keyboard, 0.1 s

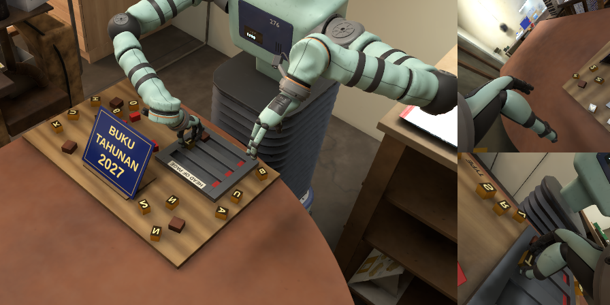R -31 983 1015, 4 100 -3, 67 0 74, 32, tips 12 16 105, 17 59 106, 3 60 105. L 139 701 736, 0 100 0, 64 0 76, 81, tips 13 10 103, 18 -89 104, 3 -90 105. Base. Camera 1771, 6 71 70, 100 -9 0

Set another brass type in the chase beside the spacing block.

R> r5 z12
